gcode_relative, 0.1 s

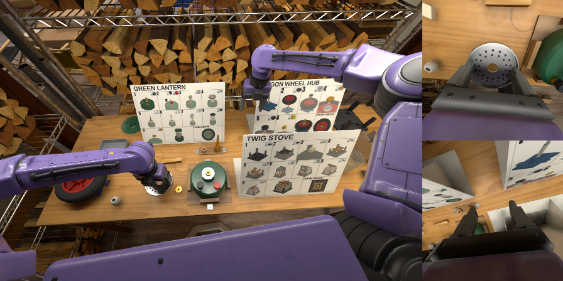R 579 -250 225, -1 0 -100, -17 -98 0, 70. L 356 166 101, 0 0 -100, -19 -98 0, 82. Base. Camera 121 -11 713, 54 -8 -84, -15 -99 0

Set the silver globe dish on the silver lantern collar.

T1 G91 G1 X0.2 Y-0.4 Z0.2
T2 G91 G1 X0.9 Y-18.9 Z13.3 A0.0 B0.0 C0.0 S88.0
